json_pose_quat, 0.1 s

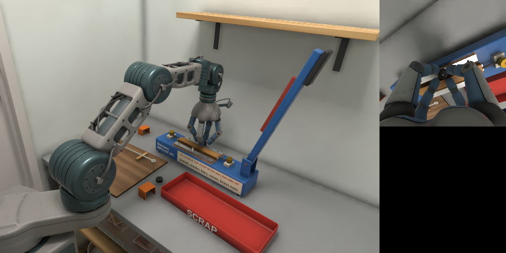R 691 -109 101, 0 0 -100, -96 -27 0, 29, tips 0 -24 158, 23 0 157, 0 24 157, -24 0 158. Base. Camera -69 -572 587, 74 51 -44, 60 -80 6
{"arm": {"position": [0.691, -0.109, 0.101], "rotation": [0.001, -0.796, 0.606, 0.001], "gripper": 0.029, "thumb": [0.000, -0.024, 0.158], "index": [0.023, 0.000, 0.157], "middle": [0.000, 0.024, 0.157], "ring": [-0.024, 0.000, 0.158]}, "base": [0.000, 0.000, 0.000]}

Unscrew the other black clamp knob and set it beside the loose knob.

{"arm": {"position": [0.691, -0.109, 0.100], "rotation": [0.001, -0.796, 0.605, 0.001], "gripper": 0.025, "thumb": [0.000, -0.020, 0.158], "index": [0.020, 0.000, 0.157], "middle": [0.000, 0.021, 0.157], "ring": [-0.021, 0.000, 0.158]}}
